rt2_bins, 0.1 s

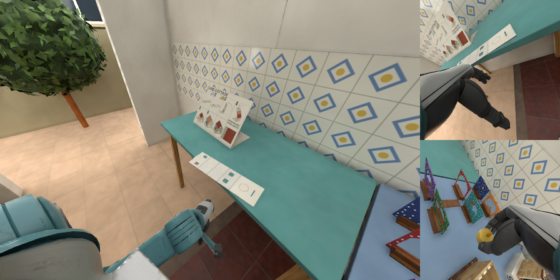R 311 -697 1089, 0 0 -100, 99 17 0, 30, tips 15 21 125, 20 67 125, 4 65 125. L 320 177 855, 0 0 -100, -97 -24 0, 96, tips 15 12 123, 24 -106 124, 6 -105 125. Base. Head 31 37. Camera 132 45 1409, 69 42 -60, 52 -85 0

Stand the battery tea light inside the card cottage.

0 129 131 128 128 128 128 214 128 128 128 128 128 128 128 128 128 129 128 125 123 127 132 27 128 121 128 128 132 128 128 132 128 128 128 128 128 128
